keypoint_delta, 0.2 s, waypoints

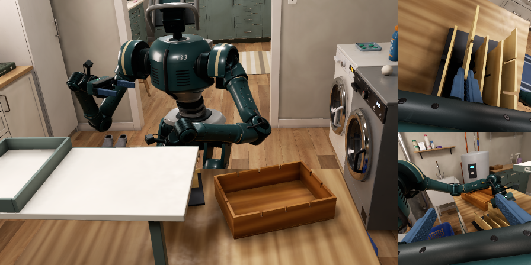R -310 456 1318, 92 7 -38, -38 -9 -92, 110. L -211 676 1062, -63 77 0, -7 -6 100, 5. Base. Camera 1632, -3 44 90, 100 7 0

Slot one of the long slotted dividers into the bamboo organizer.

R500500500 L500452499500500495499499504 B500500500
